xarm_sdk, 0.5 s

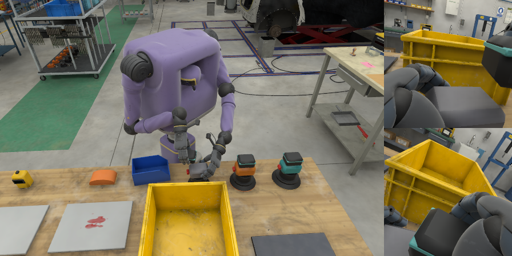R 349 -265 1051, 28 5 -96, 49 -87 10, 54, tips 17 5 106, 26 74 106, 7 74 106. L 405 -227 974, -36 -70 -61, -81 56 -16, 83, tips 17 10 104, 26 -91 107, 7 -91 107. Camera 908 -836 1828, -54 58 -61, 74 67 -1
right.set_servo_cartesian([349.1, -265.1, 1050.9, 174.1, -15.4, 31.1])
right.set_gripper_position(554)
right.move_thumb(17.0, 4.7, 106.0)
right.move_index(26.3, 74.1, 106.4)
right.move_middle(7.2, 74.2, 106.4)
left.set_servo_cartesian([405.0, -227.0, 974.1, -165.4, -50.6, -136.1])
left.set_gripper_position(850)
left.move_thumb(17.3, 10.3, 104.4)
left.move_index(26.3, -90.6, 106.6)
left.move_middle(7.2, -90.6, 106.6)

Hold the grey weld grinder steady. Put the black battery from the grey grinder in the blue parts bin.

right.set_servo_cartesian([292.0, -295.5, 1035.1, 174.8, -13.1, 11.9])
right.set_gripper_position(401)
right.move_thumb(19.6, 46.5, 95.7)
right.move_index(26.3, 45.7, 98.4)
right.move_middle(7.2, 57.7, 103.4)
left.set_servo_cartesian([407.4, -225.1, 977.5, -165.3, -50.6, -136.2])
left.move_thumb(17.3, 12.2, 103.5)
left.move_index(26.3, -92.6, 106.6)
left.move_middle(7.2, -91.8, 106.5)
